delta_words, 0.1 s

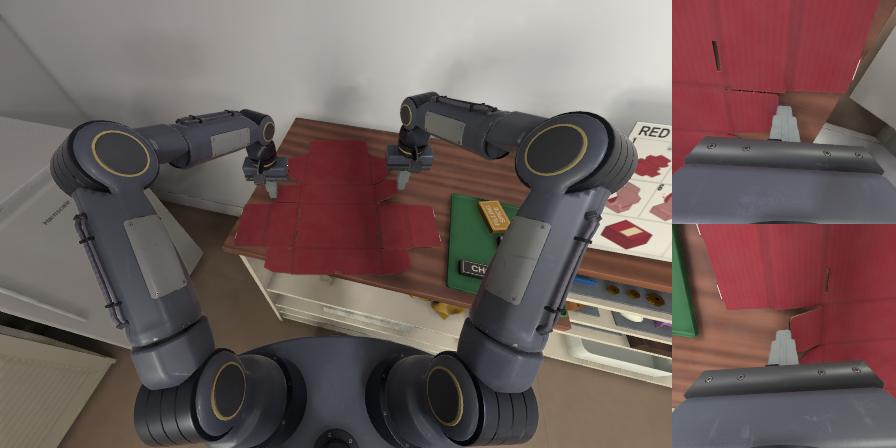R 184 551 522, 1 100 0, -100 1 1, 0. L -185 593 525, -1 100 0, -100 -1 1, 0. Base. Head 0 55. Camera 1405, 0 82 57, 100 0 0

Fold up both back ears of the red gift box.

R left 23 up 8 tipaway 0 open 1 L right 3 down 2 tipaway 0 B500500500
